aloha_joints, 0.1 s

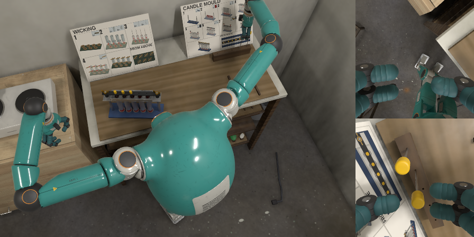R joints 102 100 -101 61 -69 86 15, 400 -666 1032, 1 0 -100, -81 58 -1, 29, tips 0 -24 130, 12 23 131, -12 23 131. L joints 112 110 -79 118 -65 101 -26, 325 399 1124, 1 0 -100, 49 -87 0, 32, tips 0 25 129, 12 -24 131, -12 -24 131. Torso joints 470. Base. Camera -369 249 2193, 40 -25 -88, -55 -84 -2
[1.962, 1.926, -1.379, 2.068, -1.133, 1.755, -0.462, 0.25, 0.000, 0.025, 0.129, 0.012, -0.024, 0.131, -0.012, -0.024, 0.131, 1.776, 1.750, -1.758, 1.070, -1.203, 1.505, 0.264, 0.23, 0.000, -0.024, 0.130, 0.012, 0.023, 0.131, -0.012, 0.023, 0.131, 0.470, 0.000, 0.000, 0.000]

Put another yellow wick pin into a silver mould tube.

[1.962, 1.926, -1.379, 2.068, -1.133, 1.755, -0.462, 0.25, 0.000, 0.026, 0.129, 0.012, -0.024, 0.131, -0.012, -0.025, 0.131, 1.777, 1.750, -1.758, 1.070, -1.203, 1.506, 0.264, 0.15, 0.000, -0.019, 0.130, 0.012, 0.018, 0.131, -0.012, 0.018, 0.131, 0.470, 0.000, 0.000, 0.000]
